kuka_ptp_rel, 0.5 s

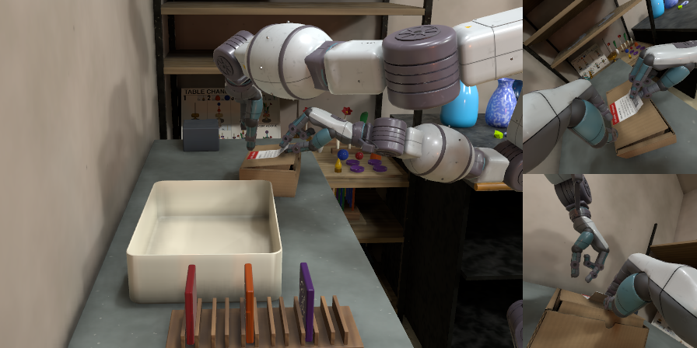R joints 19 12 -24 113 -57 -46 72, 718 -130 103, 80 -9 -59, 54 -28 79, 0, tips 22 49 152, 26 63 154, 9 56 79. L joints 91 20 -80 66 103 -60 -47, 806 -68 129, -1 -2 -100, -9 100 -2, 8, tips 22 -38 153, 23 -79 155, 9 -54 93. Torso joints 526. Base. Camera 650 1312 504, 9 -94 -32, -100 -10 1

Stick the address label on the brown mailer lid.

R: PTP_REL {A1 0.00, A2 0.02, A3 0.01, A4 0.13, A5 0.02, A6 -0.03, A7 -0.09}
R: GRIP(0.3)
R: SET_thumb({thumb_x -0.2, thumb_y 1.1, thumb_z -1.0})
R: SET_middle({middle_x 0.0, middle_y 0.0, middle_z -1.4})
L: PTP_REL {A1 -1.52, A2 -6.01, A3 -1.85, A4 -4.80, A5 -0.93, A6 2.89, A7 -0.26}
L: GRIP(8.2)
